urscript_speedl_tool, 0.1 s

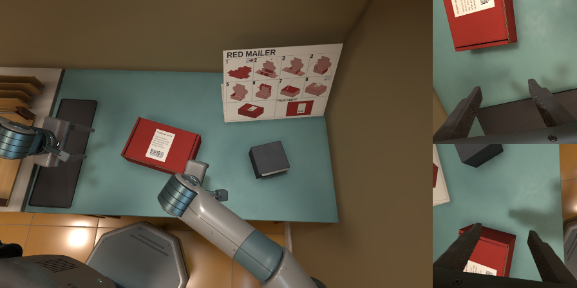R -51 763 165, 10 94 33, -28 34 -90, 80. L -431 764 285, 10 94 33, -28 34 -90, 80. Base. Camera 1759, 0 94 35, 100 0 0

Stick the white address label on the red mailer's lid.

halt
